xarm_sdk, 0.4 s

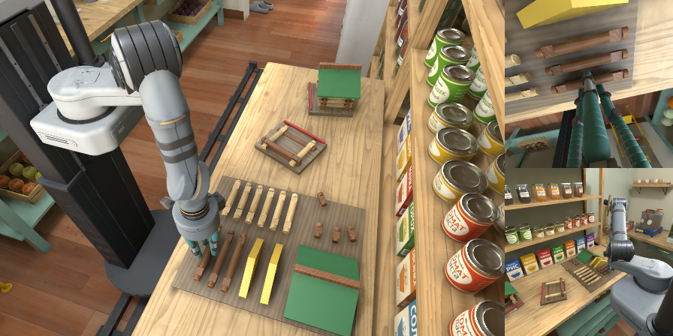R 433 -177 38, 0 0 -100, 52 -86 0, 30. Base. Camera 668 -496 814, -20 61 -76, 95 30 -1
arm.set_servo_cartesian([433.1, -176.5, 37.8, 179.9, 0.1, 31.1])
arm.set_gripper_position(197)
base.move(0.0, 0.0, 0.0)

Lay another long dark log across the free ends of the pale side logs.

arm.set_servo_cartesian([451.2, -110.0, 75.7, 180.0, -0.1, 40.0])
arm.set_gripper_position(145)
